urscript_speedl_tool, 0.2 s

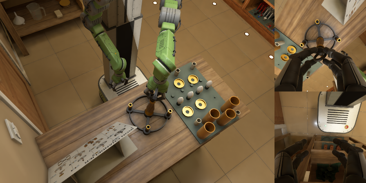R -23 1328 767, 0 100 0, 80 0 60, 70, tips 18 -43 147, 18 43 147, -18 43 147, -18 -43 147. L 162 932 489, 0 100 0, -96 0 28, 14, tips 19 15 146, 18 -15 146, -18 -16 147, -18 15 147. Base. Camera 2029, 7 88 48, 100 -8 0

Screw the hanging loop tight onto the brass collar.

speedl(in_tool([0.000, 0.000, 0.000, 0.00, 0.00, 0.00]), a=5) # right
rq_move(113) # right
set_thumb([0.000, 0.000, 0.000]) # right
set_index([0.000, 0.000, 0.000]) # right
set_middle([0.000, 0.000, 0.000]) # right
set_ring([0.000, 0.000, 0.000]) # right
speedl(in_tool([-0.001, 0.001, 0.001, 0.01, -0.01, -0.42]), a=5) # left
rq_move(210) # left
set_thumb([0.001, 0.031, -0.001]) # left
set_index([0.000, -0.029, -0.003]) # left
set_middle([0.000, -0.026, -0.001]) # left
set_ring([0.000, 0.028, -0.001]) # left
set_base([0.000, 0.000, 0.00])
